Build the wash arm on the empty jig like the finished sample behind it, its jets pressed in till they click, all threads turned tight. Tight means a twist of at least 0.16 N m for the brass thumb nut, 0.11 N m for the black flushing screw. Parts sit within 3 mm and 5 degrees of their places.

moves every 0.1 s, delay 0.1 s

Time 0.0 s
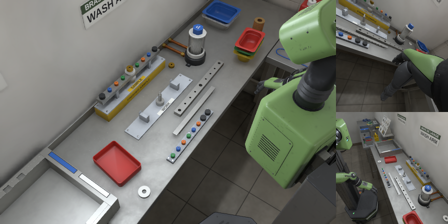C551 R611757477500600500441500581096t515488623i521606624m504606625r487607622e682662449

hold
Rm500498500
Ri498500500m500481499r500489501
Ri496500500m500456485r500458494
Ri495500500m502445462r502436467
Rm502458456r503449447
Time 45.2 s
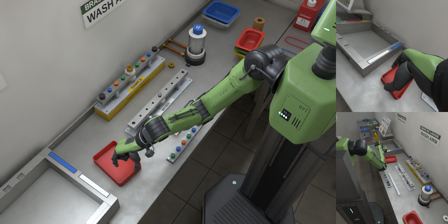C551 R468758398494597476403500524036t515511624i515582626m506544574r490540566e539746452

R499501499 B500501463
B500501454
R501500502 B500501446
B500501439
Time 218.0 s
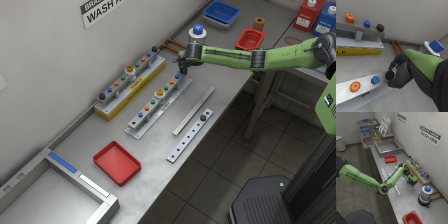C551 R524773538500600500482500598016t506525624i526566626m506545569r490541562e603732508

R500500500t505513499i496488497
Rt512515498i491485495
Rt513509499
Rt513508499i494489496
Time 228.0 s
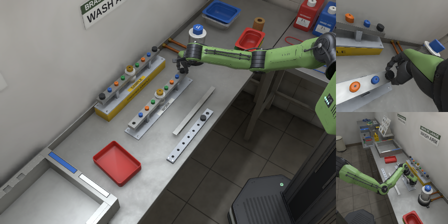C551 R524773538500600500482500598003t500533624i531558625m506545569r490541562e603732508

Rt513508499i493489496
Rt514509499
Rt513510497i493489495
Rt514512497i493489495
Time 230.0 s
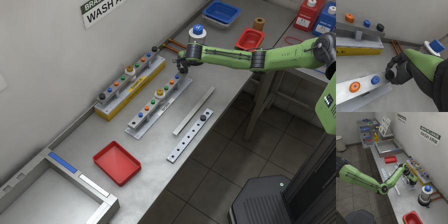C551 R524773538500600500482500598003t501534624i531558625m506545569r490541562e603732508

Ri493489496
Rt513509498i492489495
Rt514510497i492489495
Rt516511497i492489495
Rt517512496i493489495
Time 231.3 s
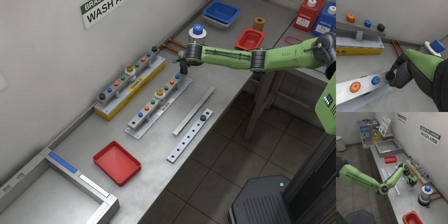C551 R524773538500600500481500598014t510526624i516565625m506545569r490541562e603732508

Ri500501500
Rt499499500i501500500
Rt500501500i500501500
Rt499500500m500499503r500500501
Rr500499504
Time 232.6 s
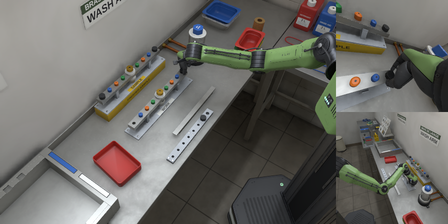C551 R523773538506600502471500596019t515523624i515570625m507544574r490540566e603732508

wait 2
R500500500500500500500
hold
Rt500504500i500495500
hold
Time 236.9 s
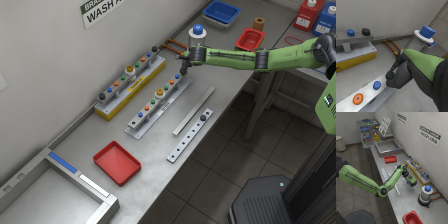C551 R524773538478598501506500600018t514523624i515570625m506543572r490541564e608733509

R500497499r500499501
R500494499500501500500
R501488498500503500500i500501500m500500501r500500501
R502484494
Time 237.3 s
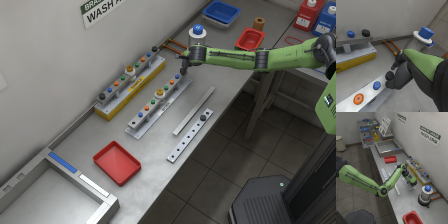C551 R524772537478598501507500600025t515519624i515575625m506544574r490540566e607733510

R506486482500497498500
R511491469500491496500
R513497463500486496500
R513501462500484496500
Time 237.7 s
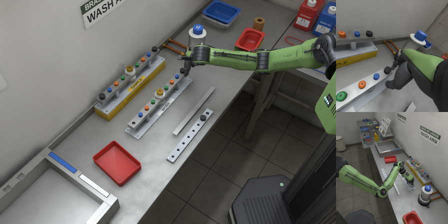C551 R527766528481598500499500600025t515519624i515575625m506544574r490540566e609734509

R511503465500482496500
R510504467500482496500
R509505470500482497500
R509505471501482497500
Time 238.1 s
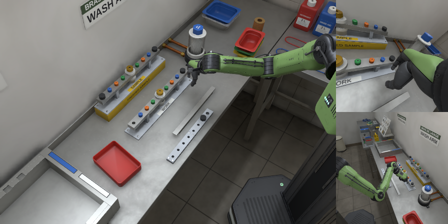C551 R533768513487599497473500596025t515519624i515575625m506544574r490540566e615739507

R508505472501482498500
R508505472501482498500
R508506473501482498500
R508506474501482498500
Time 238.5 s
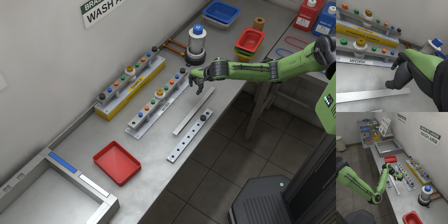C551 R537770502492600495448500586025t515519624i515575625m506544574r490540566e621743504

R508506474501482498500
R508506473501482498500
R508507474502482498500
R508507474502482498500
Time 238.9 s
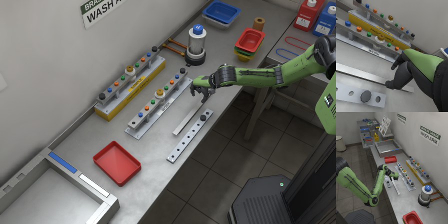C551 R540772491496600496427500568025t515519624i515575625m506544574r490540566e627747500

R508508475502482498500
R507508476502483499500
R507509478501485499500
R506510480501487499500
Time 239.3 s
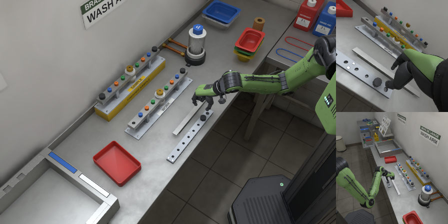C551 R544775481499600499412500547025t515519624i515575625m506544574r490540566e632750495

R505511484501489499500
R504513488501491500500
R503514493500494500500
R501514497500497500500
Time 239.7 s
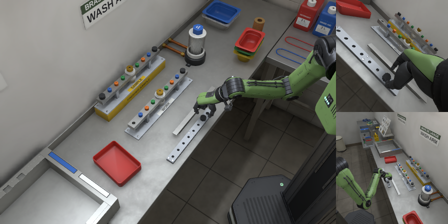C551 R546781475500600500406500533025t515519624i515575625m506544574r490540566e636753490

R500512499
R500510500500499500500
hold
hold
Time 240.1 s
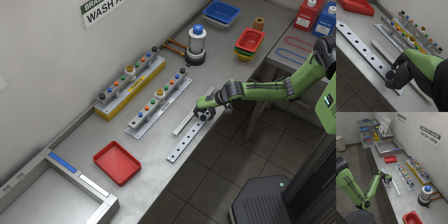C551 R546785475500600500405500530025t515519624i515575625m506544574r490540566e638753489

R500500499
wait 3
R500499500t500505500i500495500
hold
R500499501t500505500i500495500
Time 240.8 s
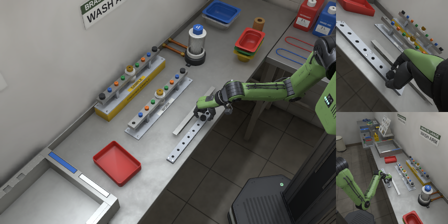C551 R546785475500600500405500531021t515521624i515572625m506544574r490540566e638753489

Rt500504500i499495500
Rt500504500i499495500
Rt500504500i500495500
Rt500504500i501494500
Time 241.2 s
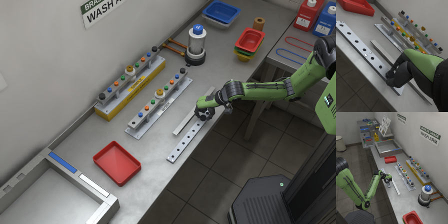C551 R546785475500600500405500531014t515526624i515567626m506544574r490540566e638753489

Rt500502499i501496499
Rt501507498i501491497m500500498r500500498
R500499499t502513496i502487495m500500497r500500497
R500491499500501500500t502515496i502487496m500500497
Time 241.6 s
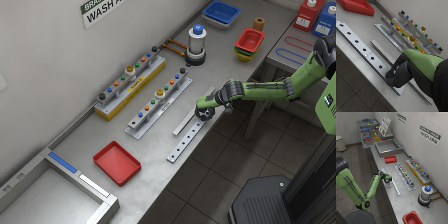C551 R546785475500600500405500531012t515527624i515564625m506544573r490541565e638753489

R497482499500503500500t501515496m500500497r500500497
R486476497m500500497r500500497
R473476494m500500497
R460478491500499500500m500500497r500500497
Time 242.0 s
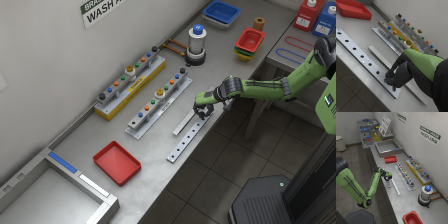C551 R542777474500600500406500533011t515528624i516564625m506544570r490541561e634753488

R452481489500497500500
R449483489500496500500m500500497r500501497
R449485489500495500500
R449487489500494500500m500500497r500501498
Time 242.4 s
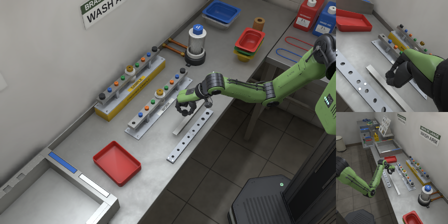C551 R521770470501600500404501529011t515528624i516565625m506544566r490541558e613751480

R449487489500494501500
R449488489500494501500t502514497m500501498r500501498
R449488490500495501500
R450490490500495501500
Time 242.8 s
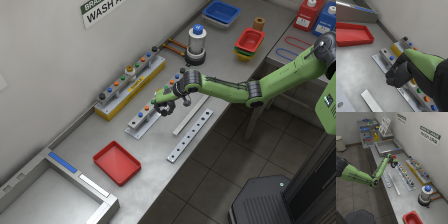C551 R499764465501600500402501520012t515528624i516565625m506544564r490542556e593742471

R452491490500495501500
R457494491500495501500
R462497492500496501500
R468501494500496501500
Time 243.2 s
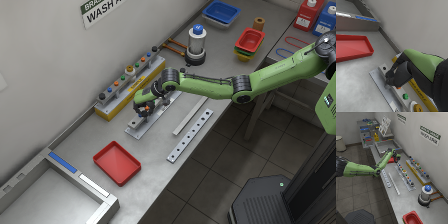C551 R479761461501600500401501513012t515528624i516565625m506545563r490543556e577728465

R475504495500497501500
R484508497500498501500
R492510499
R497507500
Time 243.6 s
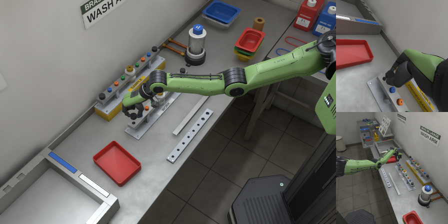C551 R470763459500600500400500509012t515528624i516565625m506545563r490543556e567715462

hold
hold
R500501500
R500503500
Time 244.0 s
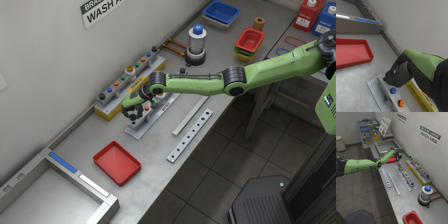C551 R469764459500600500400500509012t515528624i516565625m506545563r490543556e567714462

R500504501
R501505501
R501506501
R500506501
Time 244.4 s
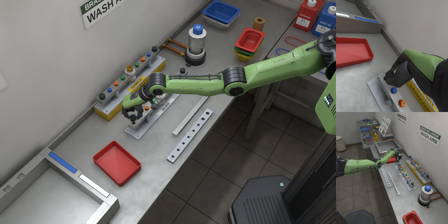C551 R469766459500600500400500509012t515528624i516565625m506545563r490543556e567714462

R500505501
R500505501
R500506501
R500505500
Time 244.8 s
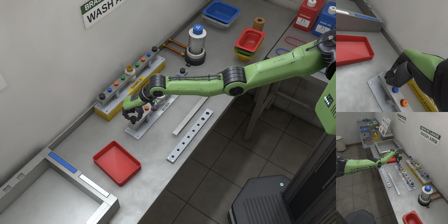C551 R469769460500600500400500509012t515528624i516565625m506545563r490543556e567714462

R500504500t503514496r499501500
R500504500
R500503500
R500503500
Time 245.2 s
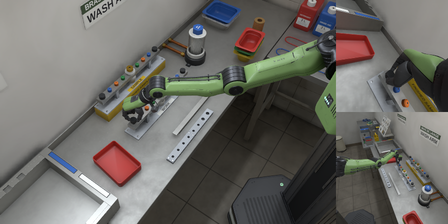C551 R469771460500600500400500509012t517528624i516565625m506545563r489543555e566713462

R500503500
R500502499
R500502499
R500502500
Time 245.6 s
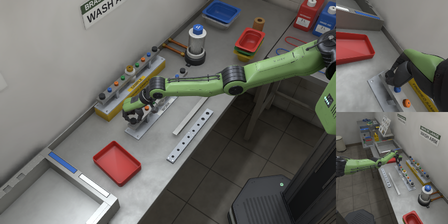C551 R469772460500600500400500509012t517528624i516565625m506545563r489543555e566713462

R500502500
Rt500513496
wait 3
Rm500500501
Rt500501499i500499499m500500502r500500501
Rt500495500i500505500m500500503r500499502
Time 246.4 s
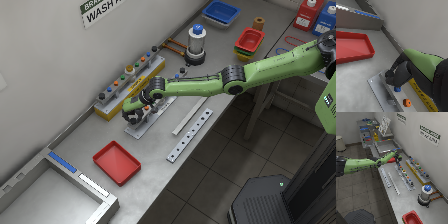C551 R469772460500600500400500509012t517528624i516565625m506545563r489543555e566712462

Rt496496500i504504500r500499503
Rt490499500i510501500m500500502
Rt485504500i514496500m500500502r500500502
Rt486507500i513493500
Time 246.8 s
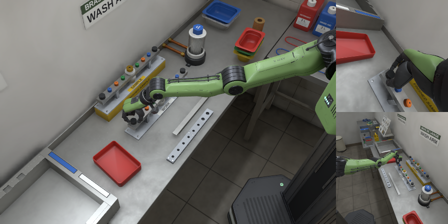C551 R469773460500600500400500509017t513524624i520569625m506545566r489542558e566713462

Rt493508500i506492500m500500502r500500502
Rt503512499i498489498
Rt510515498i492485496
Rt513510499
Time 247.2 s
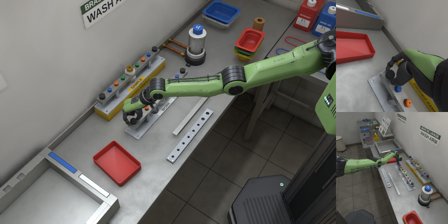C551 R469773460500600500400500509004t501533624i531560625m506545569r489542560e566713462

Rm500500501
Rt513509498i494489495
Rt513510497i493488495
Rt513511496i492488494
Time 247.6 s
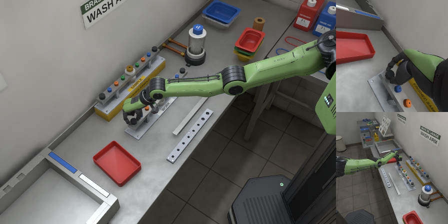C551 R469773460500600500400500509005t505533624i529560625m506545569r489543561e566712462

Rt513513496i492488495
Rt513514495i493487495r500499501
Rt511516495i494486495
Rt510517494
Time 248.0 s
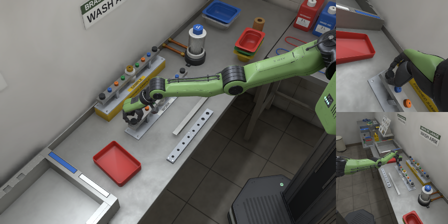C551 R469773460500600500400500509011t512528625i521563625m506545570r489542561e566712462

Rt504501500i496501500
Rt502498499i498503500
Rt501496499i499505500
Rt499497500i501504500
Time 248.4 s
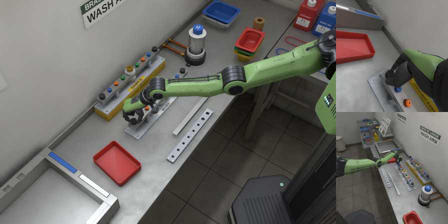C551 R469773460500600500400500509014t517526625i515566625m506545570r489542561e566713462

Rt492499500i507502500
Rt486503500i514498500
Rt484507500i516493500
Rt489508500i510492500
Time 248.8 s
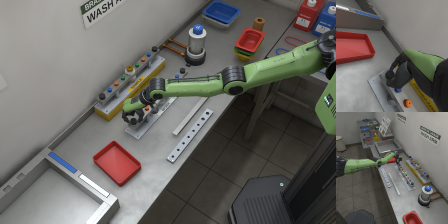C551 R469773460500600500400500509017t510524624i522569626m506545570r489542561e566712462

Rt499511500i501490499
Rt508514498i494486496
Rt511515497i492485495
Rt513509499i493488496
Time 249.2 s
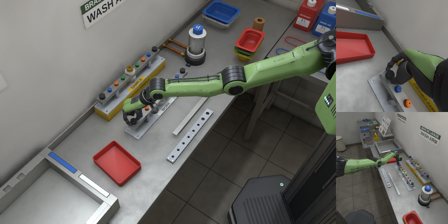C551 R469773460500600500400500509003t502534624i531559625m506545570r489542561e566712462

Rt513509499i493489496
Rt513509498i493489495
Rt513511497i492488495
Rt513512495i492488494
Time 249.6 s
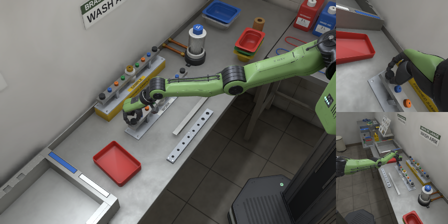C551 R469773460500600500400500509006t505532625i528561626m506545570r489542561e566712462

Rt513514495i493487495
Rt512515495i495486495
Rt510517495i496485495
Rt509517494
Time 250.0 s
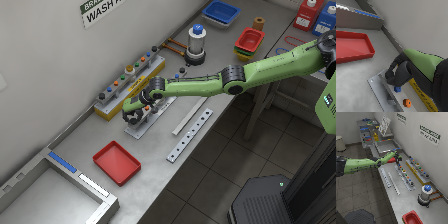C551 R469773460500600500400500509011t513528625i520564625m506545570r489542561e566712462

Rt503500499i497502500
Rt502497499i499505500
Rt500497500i499505500
Rt495498500i504503500
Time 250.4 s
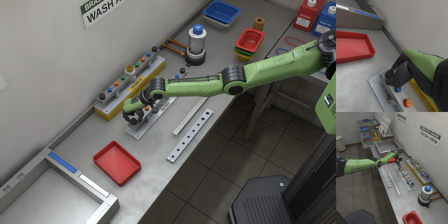C551 R469773460500600500400500509015t518526624i515566625m506545570r489542561e566713462

R500500500t488501500i511500500
Rt484505500i516495500
Rt486507500i514493500
Rt494509500i505491499
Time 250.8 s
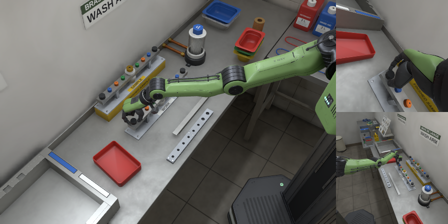C551 R469773460500600500400500509015t507526624i525568626m506545570r489542561e566712462

Rt504513499i496488497
Rt511515498i492485496
Rt513510499
Ri494489496
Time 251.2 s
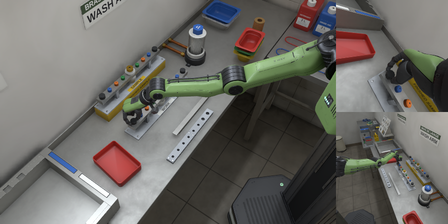C551 R469773460500600500400500509002t502535624i530559625m506545570r489542561e566712462

Rt513509498i493489496
Rt513510497i492489495
Rt513511496i492488495
Rt513513495i492488494
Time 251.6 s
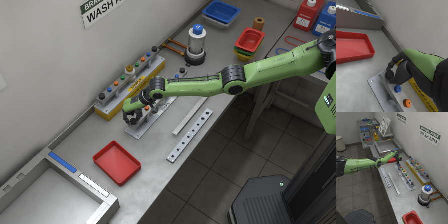C551 R469773460500600500400500509006t506531625i527561626m506545570r489542561e566712462

Rt512515495
Rt511517495i495486495
Rt509518494
Rt504501499i496501500
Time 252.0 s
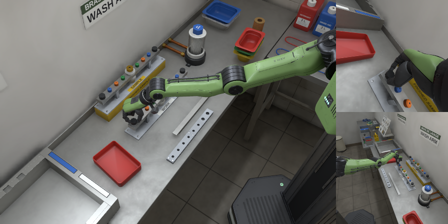C551 R469773460500600500400500509011t514527625i519564625m506545570r489542561e566712462

Rt503498499i498504500
Rt502496499i499505500
Rt499497500i502504500
Rt491499500i509501500
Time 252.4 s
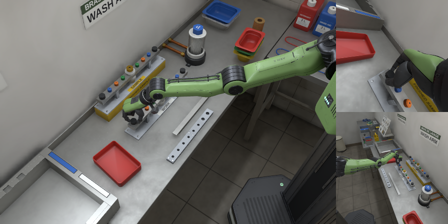C551 R469773460500600500400500509016t518525624i515567625m506545570r489542561e566712462

Rt484504500i514497500
Rt484508500i515493500
Rt491509500i509492500
Rt501511499i500489498
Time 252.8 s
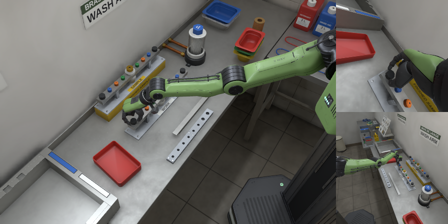C551 R469773460500600500400500509013t504527624i529566626m506545570r489542561e566712462

Rt509514498i493486496
Rt511514498i491485495
Rt512509499i493489496
Rt512509499i493489496
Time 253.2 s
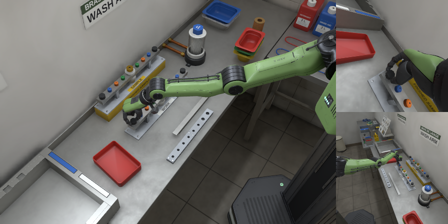C551 R469773460500600500400500509002t502535624i530559625m506545570r489542561e566712462

Rt513510497i493489495
Rt513511497i492488495
Rt513512495
Rt513514495i494486495
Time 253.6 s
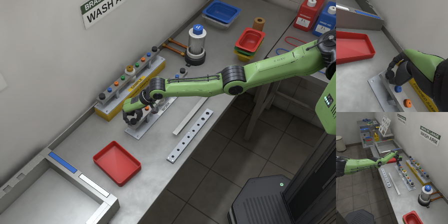C551 R469773460500600500400500509008t507531625i525562626m506545570r489542561e566712462

Rt512516495i495486495
Rt510517495
hold
Rt503499499i498503500
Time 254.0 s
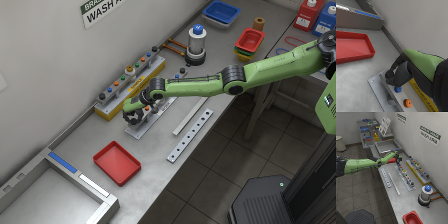C551 R469773460500600500400500509012t516527625i517564625m506545570r489542561e566712462

Rt502496499i498505500
R500500499t500496499i499505500
Rt493498500i505503500
Rt486502500i512499500
